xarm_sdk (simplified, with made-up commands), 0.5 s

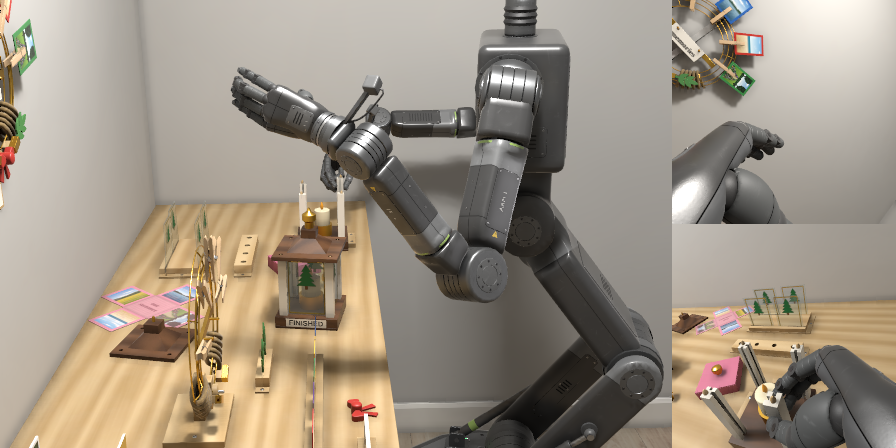R 412 -277 134, -13 73 -67, 98 19 2, 11, tips 15 32 124, 24 59 125, 7 58 125, -10 42 56, -22 42 51. L 415 352 493, 51 -84 18, -76 -54 -36, 96, tips 15 12 123, 21 -106 124, 4 -106 125, -13 -107 122, -28 -104 102. Base. Camera 44 1840 752, 17 -93 -32, -99 -17 -2
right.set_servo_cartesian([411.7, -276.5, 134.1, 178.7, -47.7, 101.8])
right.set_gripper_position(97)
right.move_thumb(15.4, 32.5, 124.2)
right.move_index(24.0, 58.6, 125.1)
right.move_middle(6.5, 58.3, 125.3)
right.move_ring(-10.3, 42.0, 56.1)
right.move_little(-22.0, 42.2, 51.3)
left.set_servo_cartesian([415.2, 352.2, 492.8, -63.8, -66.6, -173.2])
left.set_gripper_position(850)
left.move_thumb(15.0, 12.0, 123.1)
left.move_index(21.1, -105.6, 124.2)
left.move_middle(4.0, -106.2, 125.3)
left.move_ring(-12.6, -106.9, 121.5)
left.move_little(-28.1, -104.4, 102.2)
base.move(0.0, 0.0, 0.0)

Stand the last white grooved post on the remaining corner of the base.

right.set_servo_cartesian([412.0, -276.7, 126.7, 178.7, -47.7, 101.8])
right.set_gripper_position(0)
right.move_thumb(16.9, 49.7, 118.4)
right.move_index(22.5, 50.5, 122.3)
right.move_middle(5.3, 49.7, 121.4)
right.move_ring(-10.5, 42.2, 56.0)
right.move_little(-21.6, 42.2, 51.2)
left.set_servo_cartesian([415.1, 352.1, 492.9, -63.8, -66.6, -173.2])
